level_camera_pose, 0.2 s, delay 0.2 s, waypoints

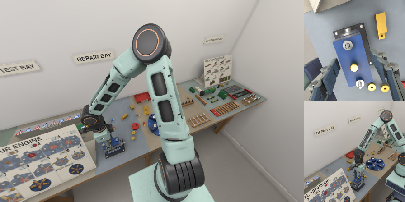R -250 617 253, 0 100 0, -37 1 93, 66. Base. Camera 714, 0 71 70, 100 0 0
R438654313500600500463501593066 B500500500

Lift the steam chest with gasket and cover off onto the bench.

R438656313500600500462500593038
